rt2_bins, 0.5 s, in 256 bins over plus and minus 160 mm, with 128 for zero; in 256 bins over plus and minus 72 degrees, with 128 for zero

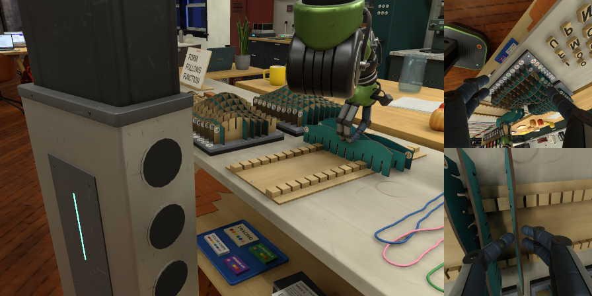R 507 -139 72, -16 8 -98, -93 33 18, 11, tips 0 -14 145, 12 14 146, -12 13 147. L 338 485 209, 30 -31 -90, 93 31 20, 94, tips 0 56 146, 12 -55 147, -12 -55 146. Base. Camera -376 -434 381, 72 60 -36, 64 -77 -1

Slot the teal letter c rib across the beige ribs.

0 128 128 128 128 128 128 255 128 129 127 128 125 128 128 127 128 128 128 128 128 128 128 63 128 128 128 128 128 128 128 128 128 128 128 128
